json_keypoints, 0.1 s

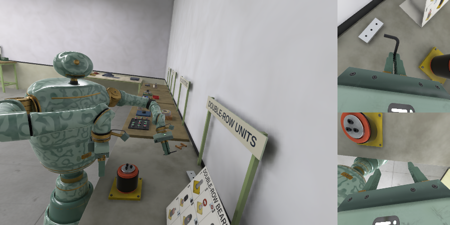R 431 -128 242, -4 3 -100, 81 -58 -5, 75. L 489 290 141, 56 -23 -79, -39 -92 -1, 6. Base. Camera 912 -508 667, -47 83 -29, 84 52 13
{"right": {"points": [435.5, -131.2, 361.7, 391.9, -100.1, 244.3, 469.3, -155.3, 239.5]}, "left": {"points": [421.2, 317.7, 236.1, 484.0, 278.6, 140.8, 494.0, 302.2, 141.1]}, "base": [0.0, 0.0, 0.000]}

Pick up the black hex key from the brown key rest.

{"right": {"points": [463.4, -103.1, 360.8, 428.9, -72.1, 246.7, 469.4, -108.5, 237.9]}, "left": {"points": [427.6, 296.7, 239.8, 489.4, 247.5, 148.9, 500.0, 264.5, 149.1]}, "base": [0.0, 0.0, -0.001]}
